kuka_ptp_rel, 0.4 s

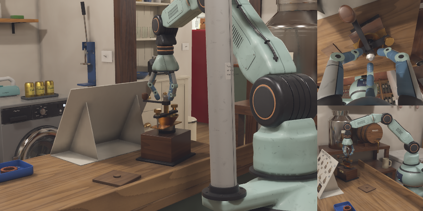R joints 2 36 68 -1 71 114, 604 -19 230, 0 -1 -100, -42 -91 1, 40, tips 0 -28 147, 24 14 146, -24 14 147. Torso joints 312. Base. Camera -766 710 457, 88 -45 -17, -46 -89 -1

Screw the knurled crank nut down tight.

PTP_REL {A1 -0.03, A2 -8.09, A3 7.86, A4 0.00, A5 0.21, A6 0.02}
GRIP(136.4)
SET_thumb({thumb_x 0.0, thumb_y -44.8, thumb_z 0.0})
SET_index({index_x 38.8, index_y 22.4, index_z 0.3})
SET_middle({middle_x -39.0, middle_y 22.0, middle_z 0.1})
